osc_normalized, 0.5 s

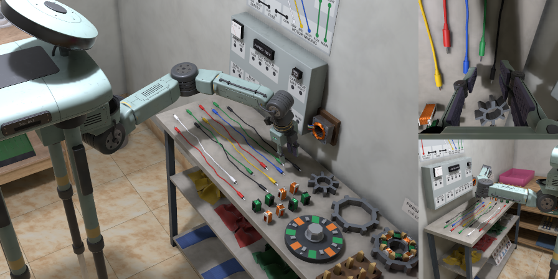R 798 -244 60, 26 1 -97, 96 12 26, 40. Base. Camera -186 -1264 1223, 42 66 -62, 85 -53 1

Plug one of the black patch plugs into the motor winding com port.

[0.086, -0.050, -0.043, 0.037, 0.012, -0.122, 0.33, 0.000, 0.000, 0.000]
